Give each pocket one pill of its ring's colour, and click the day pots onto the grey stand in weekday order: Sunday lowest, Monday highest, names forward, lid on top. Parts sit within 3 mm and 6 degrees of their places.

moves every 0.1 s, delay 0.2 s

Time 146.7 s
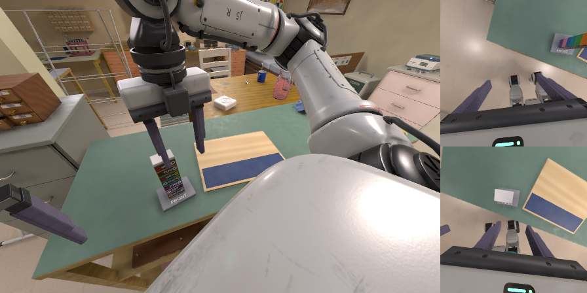C543 R480562309500600500584500554070e542514346 L430570257500600500567500575128e390516195 E452543

done
